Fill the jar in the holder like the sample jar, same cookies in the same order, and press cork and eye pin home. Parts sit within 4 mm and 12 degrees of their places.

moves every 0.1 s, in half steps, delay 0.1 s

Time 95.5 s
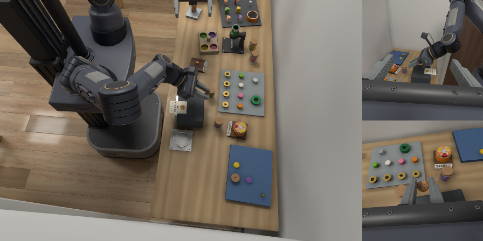C568 R520727371577563487483500401021e465642320 L508683425500507400400502500110e456621496

R436512592500496500500
R439526588500496500500
R453548568
R467564548e566576570
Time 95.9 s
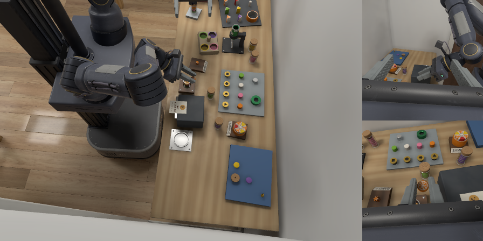C568 R507731390577563489486500401021e480650337 L508683425500507400400502500110e456621496

R481558524
R492538507
R496518499
R497506499
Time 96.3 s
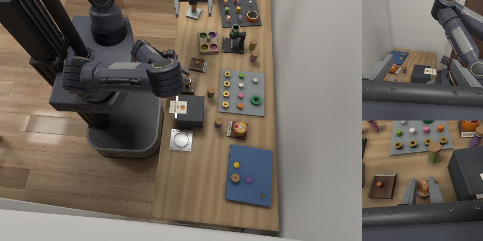C568 R504741395577563488485500401021e487660344 L508683425500507400400502500110e456621496

hold
hold
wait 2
R499498498
hold
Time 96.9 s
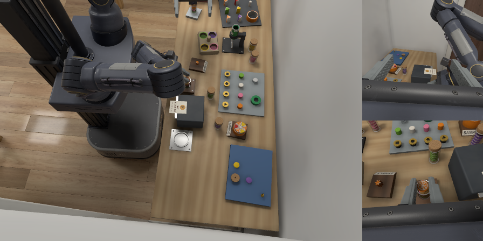C568 R504742394577563489486500401021e487660344 L508683425500507400400502500110e456621496

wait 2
R497502499
R499506498
R499508498
R497506499500500500512
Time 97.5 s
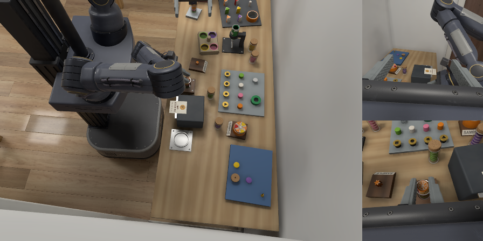C568 R504743394577563489486500401021e487661344 L508683425500507400400502500110e456621496

hold
hold
hold
hold
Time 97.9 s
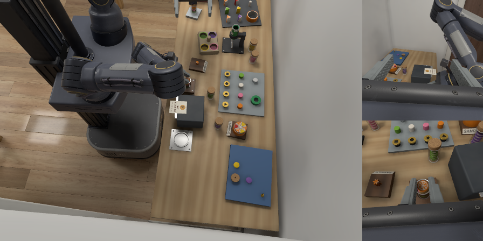C568 R504743394577563489486500401031e487661344 L508683425500507400400502500110e456621496

hold
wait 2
R500486500
R501470497
R505446483
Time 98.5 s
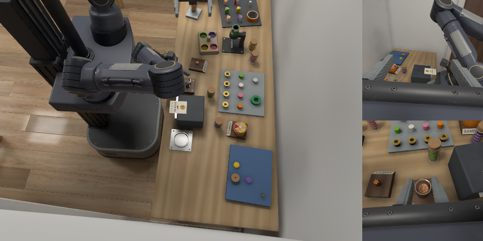C568 R504741394577563488485500401033e486659343 L508683425500507400400502500110e456621496

R512430464
R525434433500506500500
R535454410500510500503
R543476397500514500500
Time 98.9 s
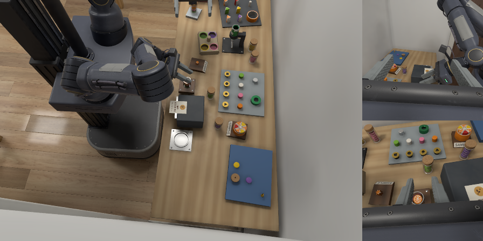C568 R508729384576563486483500401033e472644328 L508683425500507400400502500110e456621496

R544490394500514500504
R544496392500514500500e436486436
R545498390499514498500
R544498392499512498500
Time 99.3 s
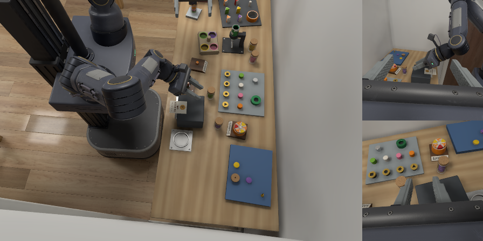C568 R518727362574563479473500404037e458640314 L508683425500507400400502500110e456621496

R544498394500512500500
R546498392500512500500
R545498390500514500503
R544498392500514500500
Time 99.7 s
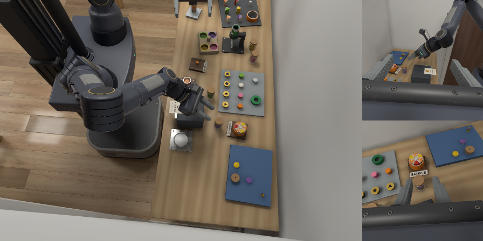C568 R526727342573563473466499406037e450638309 L508683425500507400400502500110e456621496

R542498395499512498504
R544498392499512498500
R544500392500512500503
R544502392500514500500e500522483
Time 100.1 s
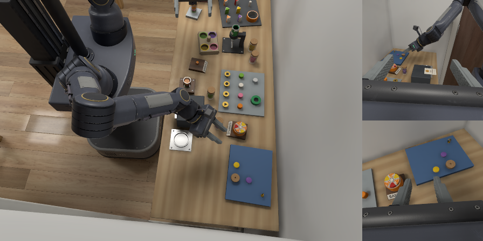C568 R537727317570563466456500410043e445639305 L508683425500507400400502500110e456621496

R542510395500516500500
R539528403499514498500
R534548417499508498500
R523572440500504500500
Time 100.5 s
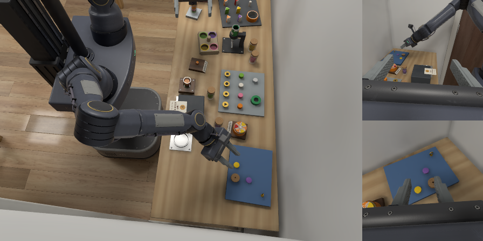C568 R546732295566563459448500415043e449648301 L508683425500507400400502500110e456621496

R512580470500502500500
R504566492
R498540501
R497516503
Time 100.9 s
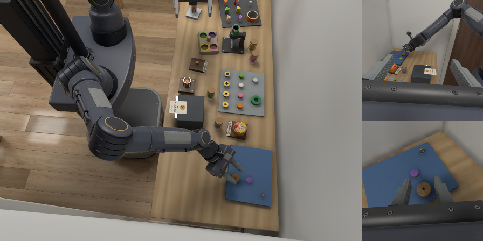C568 R549745289565563459447500415043e452658298 L508683425500507400400502500110e456621496

hold
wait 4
R499498503
hold
hold
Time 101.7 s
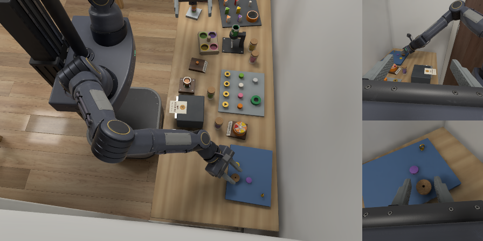C568 R549748289566563458447500415043e453660297 L508683425500507400400502500110e456621496

hold
R500506500
R503516497
R502522495
R501520497
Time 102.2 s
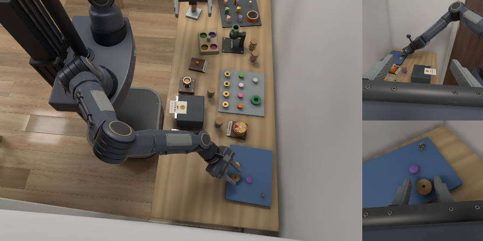C568 R550750289565563458447500415043e453661297 L508683425500507400400502500110e456621496

R500512500
R498504501
hold
R498496501500500500478
